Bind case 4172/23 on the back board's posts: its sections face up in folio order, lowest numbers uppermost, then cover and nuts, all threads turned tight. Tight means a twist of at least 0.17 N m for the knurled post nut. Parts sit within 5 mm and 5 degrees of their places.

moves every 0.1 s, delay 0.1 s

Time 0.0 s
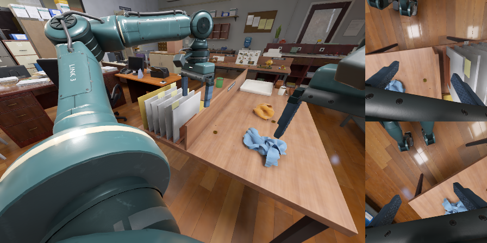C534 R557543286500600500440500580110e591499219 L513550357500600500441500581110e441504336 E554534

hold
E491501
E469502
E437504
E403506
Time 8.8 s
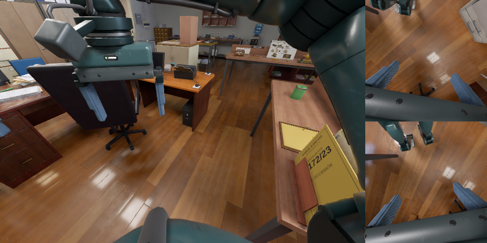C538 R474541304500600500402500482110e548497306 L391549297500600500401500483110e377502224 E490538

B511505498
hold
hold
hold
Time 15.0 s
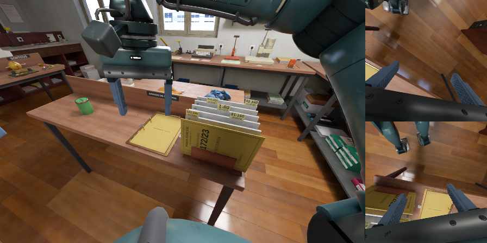C538 R483543311490599493401490496076e565503309 L386549298488599499401488497110e378500224 E490538

R534506523491514510460e548519500 L484501505498515513500
R534505523491514510463 L484501505498515513500
R534505523492514510500 L484501505499515513500
R533505522492514510500 L484501505499515513500
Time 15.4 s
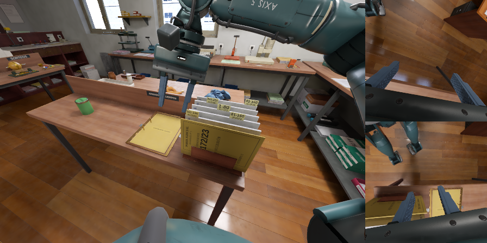C538 R497545320473595484404476518040e585512308 L380549300470595501407470520110e379499225 E490538

R533505522491514510500 L484500506499515513500
R532505521491514509500 L484500506498515513500
R531505520491514509500 L484500506498514513500
R531505518492514510500e530516484 L485500505499515513500
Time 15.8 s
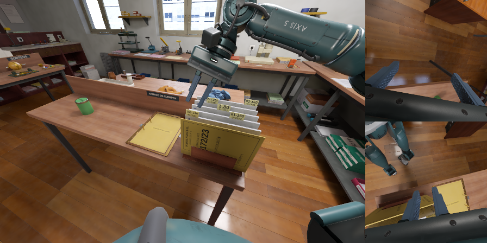C538 R511547330456588479415467541025e600522304 L373549302453588508421454540110e379499225 E490538

R531504517492514510500 L486500506499515512500
R531504516492515509500 L485500506498515513500
R529504515492514509500 L485499507498515513500
R528504514492514510500 L485499507499515513500
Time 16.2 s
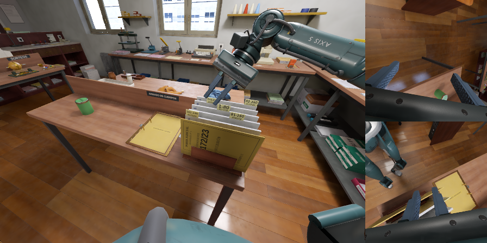C538 R524549337440578481431462561025e611529296 L366549305441578518441442556110e378501222 E490538

R528504513491514510500 L486500506499515512500
R529504512491515509500 L486500506499515513500
R529504512492515509500 L486500507498515513500
R529503512492515510500 L487500507498515513500
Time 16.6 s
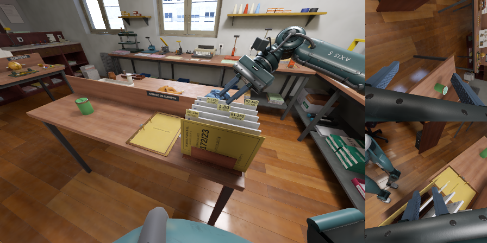C538 R536551342426566486451462579025e619535288 L360549308433567531466435568110e375506218 E490538

R529504512491514510500 L487499507499515513500
R529504512491514510500 L488500507499515513500
R529504513492514509500 L490500506499515512500
R529504513492515509500 L492500506498515512500
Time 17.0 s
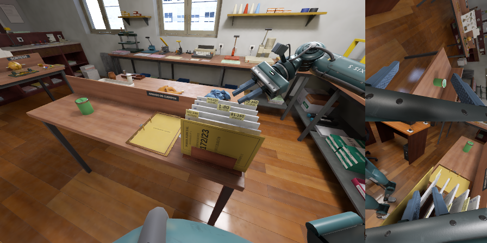C538 R548552347415553495474468591025e624539281 L355549311429555545494433574110e373512213 E490538

R529503513492515509500 L493500505499515513500
R529503513492515510500 L494501504499515513500
R530504513492514510500 L496501504499516512500
R530505513492514509500 L498501503498516512500
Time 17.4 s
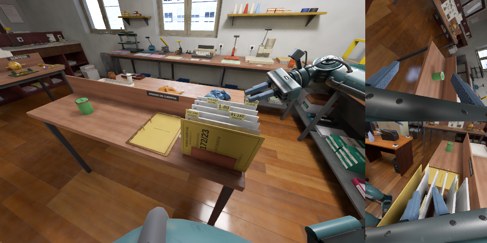C538 R561554353409541508498477597025e627542274 L352549313432543559523436573110e373514207 E490538

R530507514491515509500 L500502502498516512500
R529511515492515509500 L500502502498515511500
R526518517492515509500 L501502501499515511500
R523523518493514507500 L503502501499516512500
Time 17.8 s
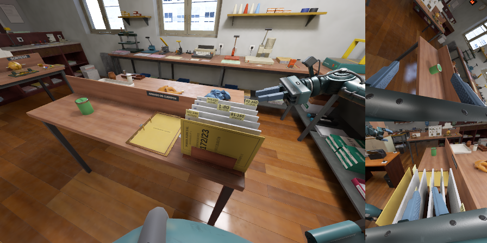C538 R573557359408530524522490597025e629543270 L352550314441534573549444566110e376512201 E490538

R518522515494511505500 L504503501499516512500
R511515510496507503500 L504503501498516511500
R504508505498503502500 L503503500498516511500
L503503500499516511500
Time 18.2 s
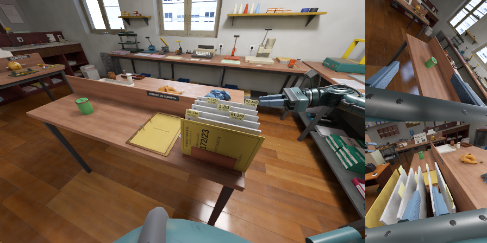C538 R580565364410526534535500594025e629544270 L353551314455527585572455553110e378513195 E490538

L504503500499516512500
L505503500498516512500
R500500500 L505503500498516512500
L504504501499516511500
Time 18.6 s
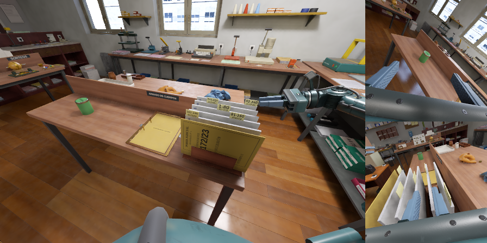C538 R580565365410526534535500594025e629545270 L355552314471522593589470535110e377519191 E490538

L505504502499516511500
L507504504499516512500
L509504506499516512500
L511504509499516512500
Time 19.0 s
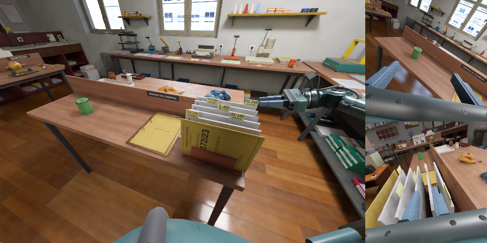C538 R580565365410526534535500594025e629545270 L358554315490520597598487513110e375530189 E490538

L512504511499516512500
L513505513500516511500
L515505516500516511500
L517505519500516511500
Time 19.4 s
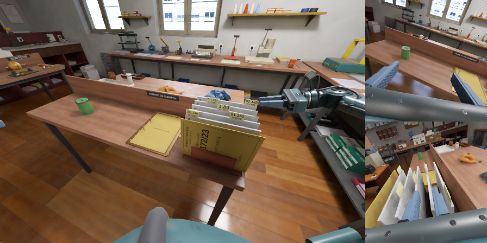C538 R580565365410526534535500594025e629545270 L363556319510521597599504489110e372539194 E490538

L519505521500515511500
L519506522500515511500
L520506523500516511500
L520506524500516511500
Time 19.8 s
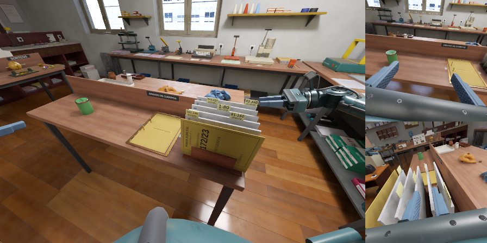C538 R580565365410526534535500594025e629545270 L371559328528524593592519467110e368542206 E490538

L520505524501516511500
L521506524501516512500
L520506524500516512500
L520507524500516511500
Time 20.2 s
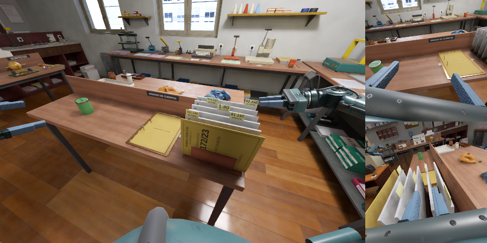C538 R580565365410526534535500594025e629545270 L379561338545530584577534447110e366544220 E490538

L520506524500516511500
L520506523500516511500
L519506523500516511500
L519507523501516511500
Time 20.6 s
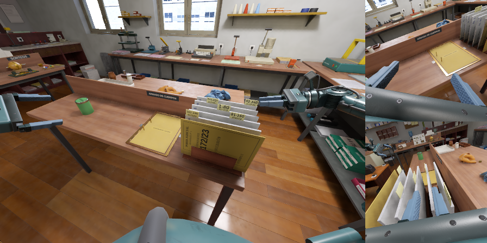C538 R580565365410526534535500594025e629545270 L388564348558538572556545430110e367545237 E490538

L519507523501516512500
L518507523500516512500
L518506523500515511500
L517507521500514510500
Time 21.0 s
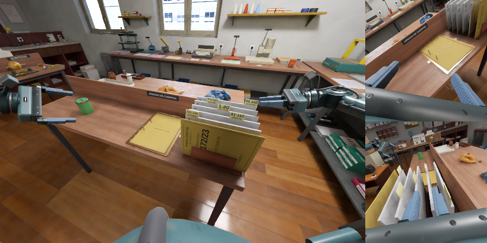C538 R580565365410526534535500594025e629545270 L395567358567548557530553420110e372545256 E490538

L515506518501513509500
L512504514500511508500
L507503510500507505500
L504501506500504503500
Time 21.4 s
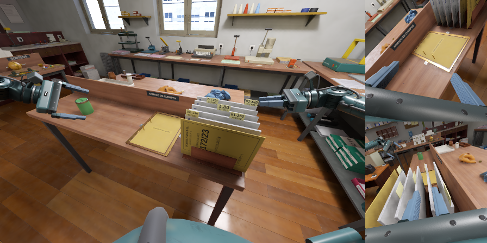C538 R580565365410526534535500594025e629545270 L401569365569556545509556417110e380544268 E490538

hold
L501500501
hold
hold
R500507501
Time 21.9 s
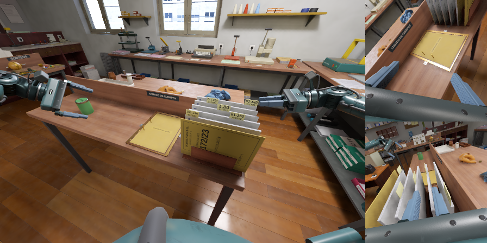C538 R580565365410526534535500594025e629545270 L402569366569557543506556417110e381544270 E490538

R500516503500501500500
R500527504
R499535503e497503509
R499540502e496505510
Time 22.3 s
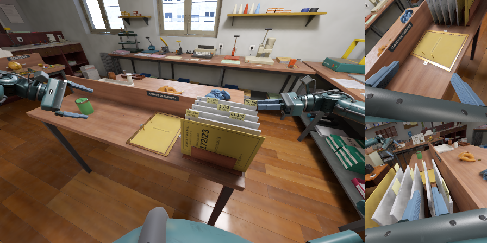C538 R580573366410526535536500593025e628546273 L402569366569557544506556417110e381544270 E490538

R498541501e496505510
R498541501500500499500e494509512
R498536501
R499529500 L500500500
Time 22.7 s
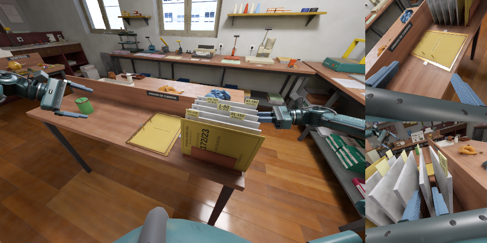C538 R579590366410526535536500593025e626549277 L402569366569557544506556417110e381544270 E490538

R499519501
R500508501
hold
hold
